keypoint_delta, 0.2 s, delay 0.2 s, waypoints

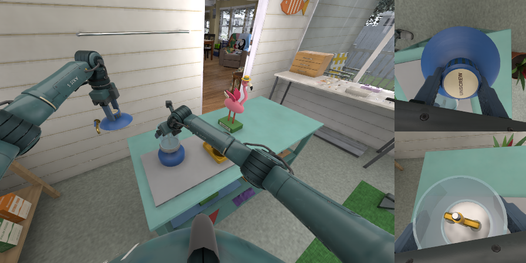R -151 412 506, -46 74 49, 72 -1 69, 100. L -360 306 490, -1 100 0, -10 0 100, 52. Base. Camera 604, 0 63 77, 100 0 0

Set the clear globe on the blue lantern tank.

R499510499504500503497500496 L500499500501500489499500509 B500500500
